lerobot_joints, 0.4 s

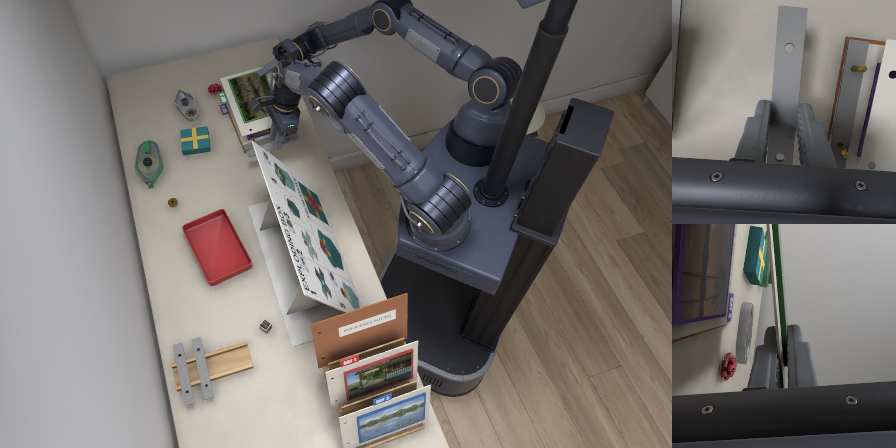R joints 13 79 -12 45 87 76 -52, 715 -124 87, 40 91 -8, -17 15 97, 5. L joints -19 55 3 81 -46 57 -80, 557 76 86, 16 24 -96, 77 -64 -3, 21. Torso joints 579. Base. Camera -51 975 1394, 22 -47 -85, -90 -43 0
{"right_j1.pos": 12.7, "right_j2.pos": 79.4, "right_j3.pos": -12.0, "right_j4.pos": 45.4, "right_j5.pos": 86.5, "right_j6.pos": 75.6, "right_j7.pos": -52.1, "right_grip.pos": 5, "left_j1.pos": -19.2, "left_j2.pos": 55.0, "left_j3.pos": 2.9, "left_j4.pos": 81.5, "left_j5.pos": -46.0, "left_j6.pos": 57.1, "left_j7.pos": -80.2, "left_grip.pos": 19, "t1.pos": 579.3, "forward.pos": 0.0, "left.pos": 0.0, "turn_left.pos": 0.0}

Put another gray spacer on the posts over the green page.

{"right_j1.pos": 12.8, "right_j2.pos": 79.5, "right_j3.pos": -12.0, "right_j4.pos": 45.3, "right_j5.pos": 86.5, "right_j6.pos": 75.7, "right_j7.pos": -52.0, "right_grip.pos": 0, "left_j1.pos": -22.1, "left_j2.pos": 55.3, "left_j3.pos": 2.3, "left_j4.pos": 83.2, "left_j5.pos": -48.4, "left_j6.pos": 54.5, "left_j7.pos": -77.4, "left_grip.pos": 0, "t1.pos": 579.3, "forward.pos": 0.0, "left.pos": 0.0, "turn_left.pos": 0.0}
